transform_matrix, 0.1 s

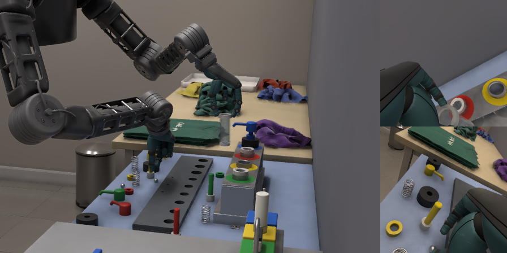R 333 58 58, -11 1 -99, 14 99 0, 15, tips 15 26 124, 15 68 125, 7 44 74, -10 40 66. L 530 61 229, 1 0 -100, -99 -14 -1, 20, tips 15 -22 124, 16 -69 125, 7 -45 63, -10 -43 56. Base. Camera 712 -1510 559, -17 96 -23, 98 19 4
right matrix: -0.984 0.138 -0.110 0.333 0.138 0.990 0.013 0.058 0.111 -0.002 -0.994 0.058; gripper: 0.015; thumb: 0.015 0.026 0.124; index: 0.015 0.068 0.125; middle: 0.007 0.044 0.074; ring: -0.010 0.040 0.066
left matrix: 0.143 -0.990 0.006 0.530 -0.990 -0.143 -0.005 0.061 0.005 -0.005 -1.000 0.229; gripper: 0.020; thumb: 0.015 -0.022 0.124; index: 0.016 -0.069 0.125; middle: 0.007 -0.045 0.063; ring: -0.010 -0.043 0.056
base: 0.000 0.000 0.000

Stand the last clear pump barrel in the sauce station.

right matrix: -0.984 0.139 -0.110 0.333 0.138 0.990 0.014 0.058 0.111 -0.001 -0.994 0.058; thumb: 0.015 0.025 0.124; middle: 0.006 0.044 0.074; ring: -0.010 0.041 0.065
left matrix: 0.078 -0.997 0.014 0.552 -0.997 -0.078 -0.002 0.014 0.003 -0.014 -1.000 0.233; gripper: 0.005; thumb: 0.016 -0.037 0.121; index: 0.017 -0.056 0.122
